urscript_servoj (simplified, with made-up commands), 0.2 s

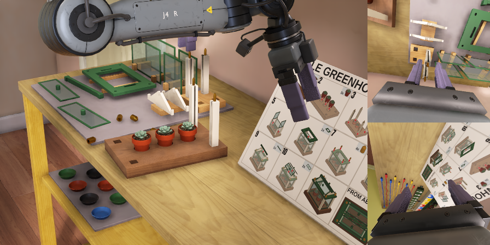R joints -13 20 -15 113 22 -81 34, 405 -304 262, 32 -22 -92, 56 83 0, 94. L joints -17 -6 20 107 -13 -89 12, 309 333 189, 0 0 -100, -34 94 0, 34. Torso joints 727. Base. Camera -17 -1251 688, 18 89 -42, 98 -20 0
right: servoj([-0.2346, 0.3511, -0.2677, 1.9780, 0.3874, -1.4115, 0.5921])
right: rq_move(0)
left: servoj([-0.3012, -0.1028, 0.3457, 1.8651, -0.2268, -1.5458, 0.2094])
left: rq_move(163)
set_torso([0.727])
set_base([0.000, 0.000, 0.0000])

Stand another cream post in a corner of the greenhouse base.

left: servoj([-0.2915, -0.0854, 0.3344, 1.8089, -0.2196, -1.5032, 0.2176])
